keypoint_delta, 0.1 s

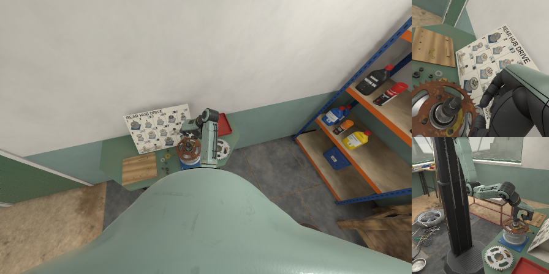R -99 775 484, 0 100 0, -93 0 36, 7, tips 22 38 129, 24 75 131, 8 52 90, -14 48 80. Base. Head -3 58. Camera 973, 0 85 53, 100 0 0

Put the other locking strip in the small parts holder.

R499516496501500503499500497t500500500i500500500m500500500r500500500 B500500500
